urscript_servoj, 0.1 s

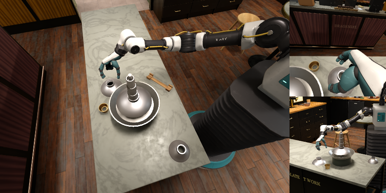R joints 28 54 74 55 -60 36, 555 -587 943, 31 38 -87, 76 -64 -1, 70, tips 14 5 125, 24 89 125, 6 89 125, -10 40 66, -22 39 59. Torso joints 329. Base. Camera 661 -91 1537, -27 -41 -87, -82 57 -1
servoj([0.4900, 0.9404, 1.2892, 0.9563, -1.0444, 0.6289])
rq_move(70)
set_thumb([0.014, 0.005, 0.125])
set_index([0.024, 0.089, 0.125])
set_middle([0.006, 0.089, 0.125])
set_ring([-0.010, 0.040, 0.066])
set_little([-0.022, 0.039, 0.059])
set_torso([0.329])
set_base([0.000, 0.000, 0.0000])

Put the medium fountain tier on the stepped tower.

servoj([0.5174, 0.8755, 1.1911, 0.7677, -0.9700, 0.7650])
rq_move(71)
set_thumb([0.014, 0.004, 0.125])
set_ring([-0.010, 0.041, 0.066])
set_little([-0.021, 0.039, 0.059])
set_base([0.000, 0.000, 0.0005])
